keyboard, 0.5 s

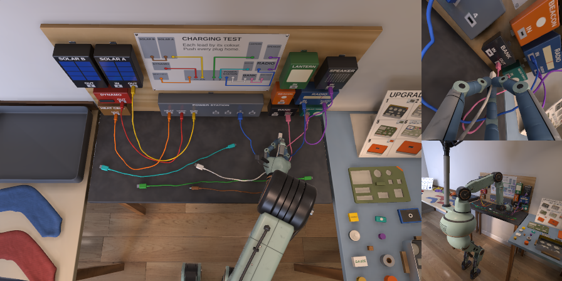R 266 1035 384, 22 25 94, 90 -43 -10, 2, tips 0 -9 146, 7 4 145, -8 5 146. Base. Camera 1877, 1 94 35, 100 -1 0

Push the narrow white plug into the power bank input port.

> a8 f8 w51 i2 q8 l2 x2
